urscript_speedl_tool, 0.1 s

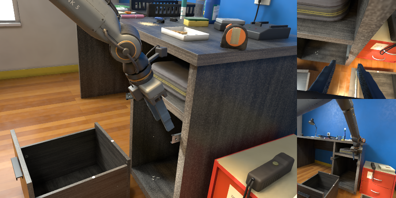R 65 378 667, 42 88 22, 46 0 -89, 55. Camera 927, 2 42 91, 100 -5 0

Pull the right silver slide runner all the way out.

speedl(in_tool([-0.003, 0.012, 0.056, 0.00, 0.00, 0.00]), a=5)
rq_move(145)
